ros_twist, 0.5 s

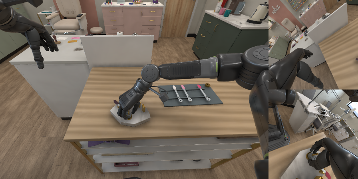R 401 -29 58, 7 4 -100, -41 91 1, 26, tips 15 27 124, 24 67 126, 6 67 125, -10 41 61, -22 40 56. L 500 239 319, 0 0 -100, -100 0 0, 96, tips 15 12 123, 21 -106 124, 4 -106 125, -13 -107 122, -28 -104 102. Camera 99 -10 517, 71 -10 -70, -13 -99 1

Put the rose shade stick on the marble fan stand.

right_twist: {linear: {x: 0.002, y: -0.010, z: 0.085}, angular: {x: 0.00, y: 0.00, z: 0.00}}
right_gripper: {position: 0.026}
right_thumb: {thumb_x: 0.000, thumb_y: 0.000, thumb_z: 0.000}
right_index: {index_x: 0.000, index_y: 0.000, index_z: 0.000}
right_middle: {middle_x: 0.000, middle_y: 0.000, middle_z: 0.000}
right_ring: {ring_x: 0.000, ring_y: 0.000, ring_z: 0.003}
right_little: {little_x: -0.001, little_y: 0.000, little_z: 0.003}
left_twist: {linear: {x: 0.000, y: 0.000, z: 0.000}, angular: {x: 0.00, y: 0.00, z: 0.00}}
left_gripper: {position: 0.096}
left_thumb: {thumb_x: 0.000, thumb_y: 0.000, thumb_z: 0.000}
left_index: {index_x: 0.000, index_y: 0.000, index_z: 0.000}
left_middle: {middle_x: 0.000, middle_y: 0.000, middle_z: 0.000}
left_ring: {ring_x: 0.000, ring_y: 0.000, ring_z: 0.000}
left_little: {little_x: 0.000, little_y: 0.000, little_z: 0.000}
